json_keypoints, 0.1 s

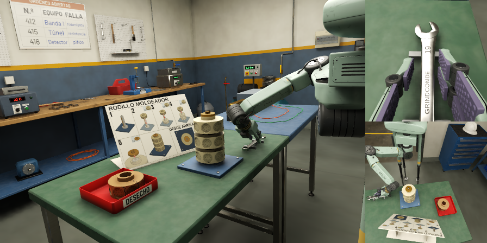R 682 -244 837, 18 -76 -63, -97 -23 0, 34. Base. Camera -29 759 1213, 77 -60 -22, -63 -77 -8
{"arm": {"points": [660.3, -153.4, 912.7, 708.2, -237.8, 837.2, 655.7, -250.5, 837.4]}, "base": [0.0, 0.0, 0.000]}

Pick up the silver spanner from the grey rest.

{"arm": {"points": [660.2, -153.5, 905.8, 708.2, -237.8, 830.2, 655.7, -250.5, 830.3]}, "base": [0.0, 0.1, 0.000]}
